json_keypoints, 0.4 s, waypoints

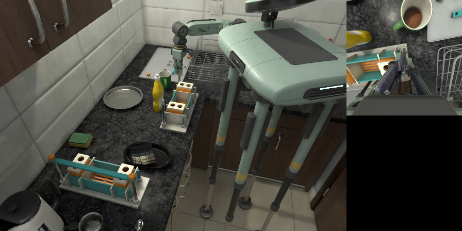R 502 267 157, 0 0 -100, 79 -62 0, 10. Base. Camera -719 579 907, 74 -17 -65, -22 -98 0
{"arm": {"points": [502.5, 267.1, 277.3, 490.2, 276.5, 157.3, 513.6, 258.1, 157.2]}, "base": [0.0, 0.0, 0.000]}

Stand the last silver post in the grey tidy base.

{"arm": {"points": [502.4, 267.0, 273.2, 491.1, 275.8, 153.3, 512.7, 258.8, 153.2]}}
